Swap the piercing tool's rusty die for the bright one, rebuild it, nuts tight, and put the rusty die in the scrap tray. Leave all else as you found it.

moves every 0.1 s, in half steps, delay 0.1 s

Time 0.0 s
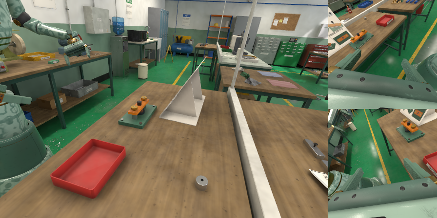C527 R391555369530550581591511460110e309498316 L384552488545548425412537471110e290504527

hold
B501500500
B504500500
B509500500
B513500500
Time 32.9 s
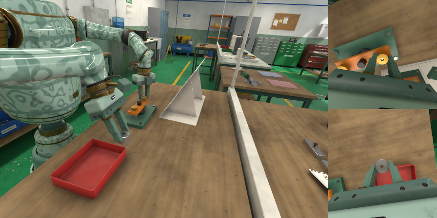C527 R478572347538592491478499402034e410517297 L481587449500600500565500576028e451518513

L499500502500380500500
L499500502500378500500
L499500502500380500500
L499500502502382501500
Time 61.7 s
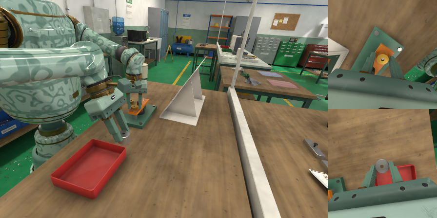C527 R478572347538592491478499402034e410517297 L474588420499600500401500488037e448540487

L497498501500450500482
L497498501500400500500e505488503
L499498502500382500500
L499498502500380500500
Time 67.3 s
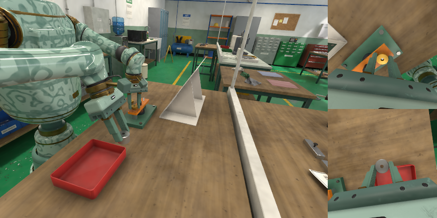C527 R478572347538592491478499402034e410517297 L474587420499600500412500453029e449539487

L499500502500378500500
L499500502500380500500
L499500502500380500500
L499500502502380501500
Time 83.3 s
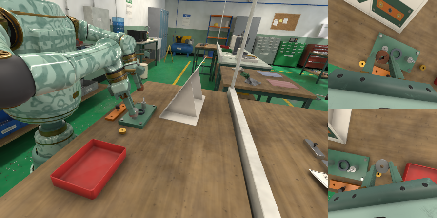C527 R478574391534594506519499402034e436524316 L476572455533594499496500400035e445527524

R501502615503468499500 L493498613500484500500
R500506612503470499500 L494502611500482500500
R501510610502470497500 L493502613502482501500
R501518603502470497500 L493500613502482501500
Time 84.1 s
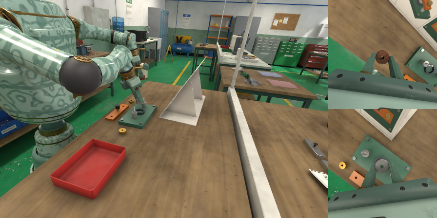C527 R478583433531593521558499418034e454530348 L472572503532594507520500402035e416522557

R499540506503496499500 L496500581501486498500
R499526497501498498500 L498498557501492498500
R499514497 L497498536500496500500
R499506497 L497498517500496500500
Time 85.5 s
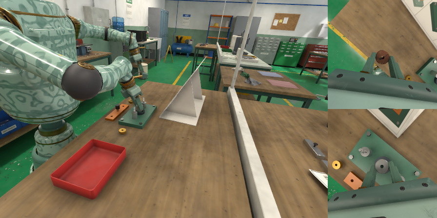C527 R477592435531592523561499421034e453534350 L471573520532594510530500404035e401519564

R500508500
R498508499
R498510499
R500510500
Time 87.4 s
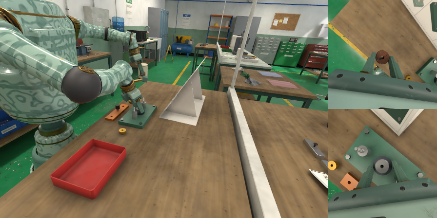C527 R477596435531592523561500421050e452537350 L471573520532594510530500404035e401519564

R497476501
R495456501500498500500
R487440502499492502503
R469438505495480504500
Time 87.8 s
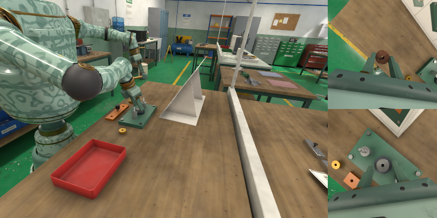C527 R476591435531592523561499421050e453534350 L471573520532594510530500404035e401519564

R446450512492466505505
R424474518492452505500
R407498519493444508503
R411524517493442508500
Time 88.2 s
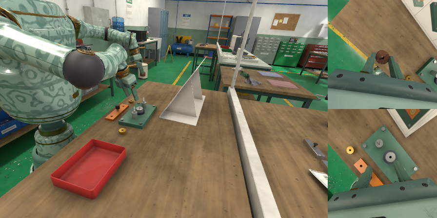C527 R466581437523594526578498438058e455526350 L471573520532594510530500404035e401519564

R425538516496448507500
R447540510499460506500
R471530506501476503500
R487516502500488500500
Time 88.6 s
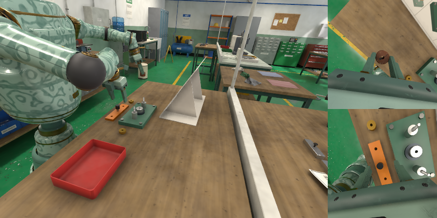C527 R450587440509596528595500470061e455529353 L471573520532594510530500404035e401519564

hold
hold
hold
hold
R498512499
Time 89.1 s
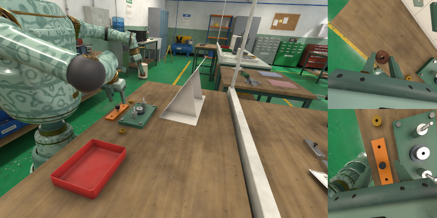C527 R448590440508596528597500475061e455530353 L471573520532594510530500404035e401519564

R497526498
R498538496
R498546496
R497544498
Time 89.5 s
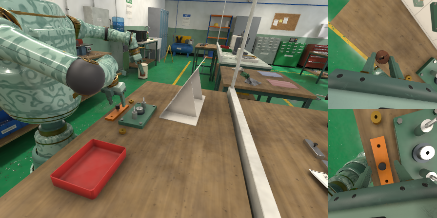C527 R448595440507596528597500475061e454533353 L471573520532594510530500404035e401519564

R498532499
R498522499
R500514500
R500506500
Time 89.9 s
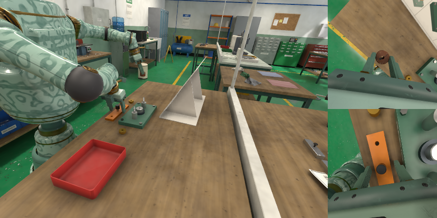C527 R448602440507596528597500475061e453537353 L471573520532594510530500404035e401519564

hold
hold
R498498499500500500460
R498498499500500500460
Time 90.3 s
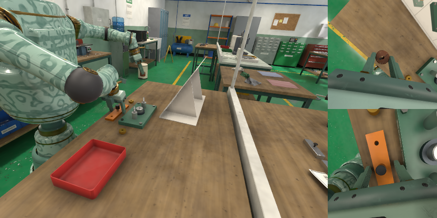C527 R448603440507596528597500475061e452538353 L471573520532594510530500404035e401519564

R500498500500500500460
R500498500500500500490
R500496500500500500490
R500492500500500500490
R500482500
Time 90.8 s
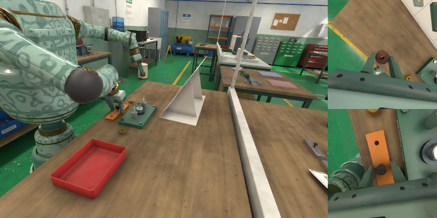C527 R448603440507596528597500475044e452538353 L471573520532594510530500404035e401519564

R500468500
R498454499
R498436499
R503424499
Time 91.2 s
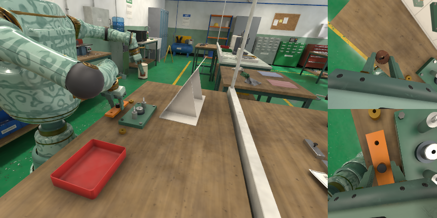C527 R448598440507596528597500475044e454535353 L471573520532594510530500404035e401519564

R512416500
R528420496
R550430490
R573448488
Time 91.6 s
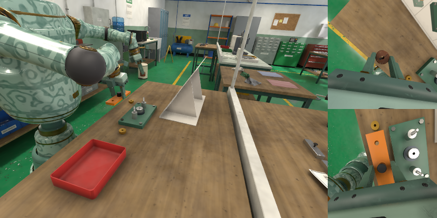C527 R452580439507596528597500476044e456525352 L471573520532594510530500404035e401519564

R589470483
R589488483
R576502485
R556512489
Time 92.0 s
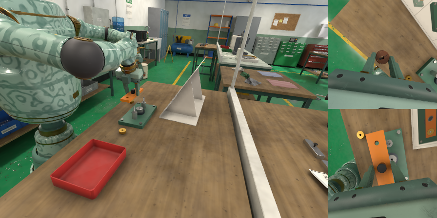C527 R471576436507596528597500476044e456520349 L471573520532594510530500404035e401519564

R527518493
R509518496
R501512498
R498504499502500501500
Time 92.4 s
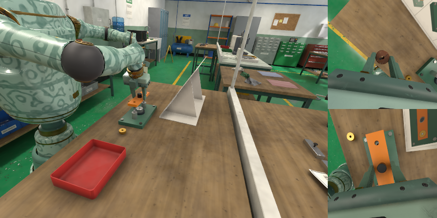C527 R477581435507596528597500475044e456521349 L471573520532594510530500404035e401519564

hold
hold
hold
R497496501
hold
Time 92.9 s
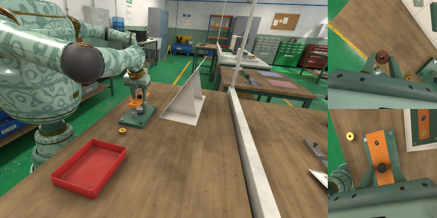C527 R477581435507596529597500475044e456522349 L471573520532594510530500404035e401519564

R497498501
R498500499
R498504499
R498504499
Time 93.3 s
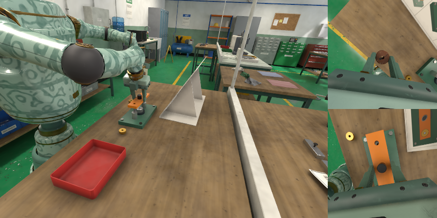C527 R477582435507596528597500475044e456523349 L471573520532594510530500404035e401519564

R498504499
R498504499
R498504499
R497504501
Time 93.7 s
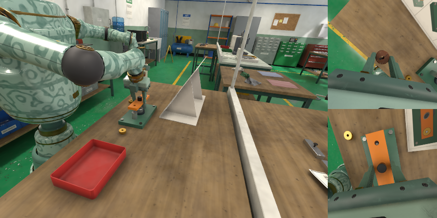C527 R477585435507596528597500475044e456524349 L471573520532594510530500404035e401519564

R497506501
R498506499
R498504499
R498504499
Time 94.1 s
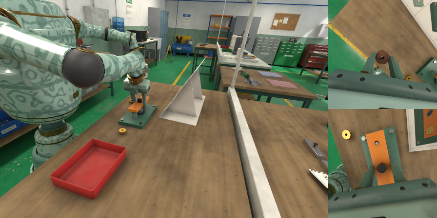C527 R477587435507596529597501475044e455526350 L471573520532594510530500404035e401519564

R498504499
R498504499
R498506499
R498496499
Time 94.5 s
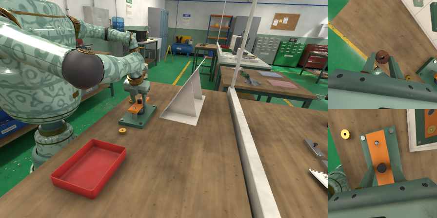C527 R477588435507596529597500475044e455526350 L471573520532594510530500404035e401519564

hold
hold
hold
hold
hold
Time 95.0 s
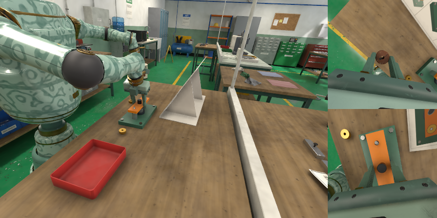C527 R477588435507596529597500475044e455526349 L471573520532594510530500404035e401519564

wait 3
R498496499
R500496500
hold
R499496502
R497496501501502498500
hold
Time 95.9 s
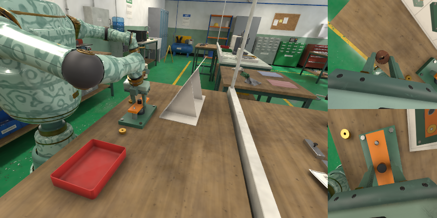C527 R477588435507596529597500475044e455526349 L471573520532594510530500404035e401519564

hold
R498496499
hold
R500496500
R500498500
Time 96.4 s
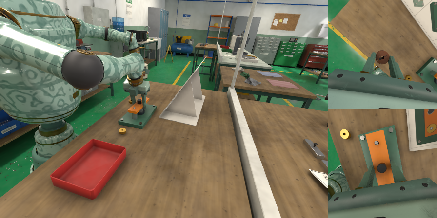C527 R477589435507596529597500475044e455527349 L471573520532594510530500404035e401519564

R500500500
R499504502
R497504501
hold
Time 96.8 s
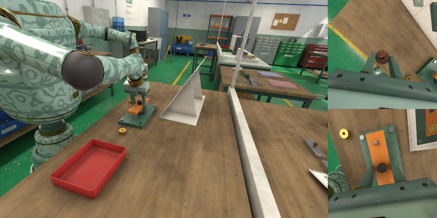C527 R477590435507596529597500475044e455527349 L471573520532594510530500404035e401519564

hold
R499500502500500500516
hold
hold
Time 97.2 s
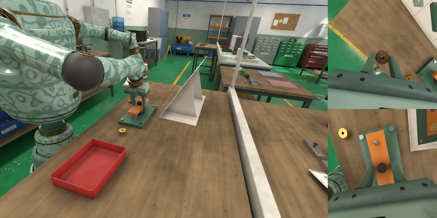C527 R477590435507596529597500475044e455528350 L471573520532594510530500404035e401519564

hold
R499500497
R498494496
R498486499
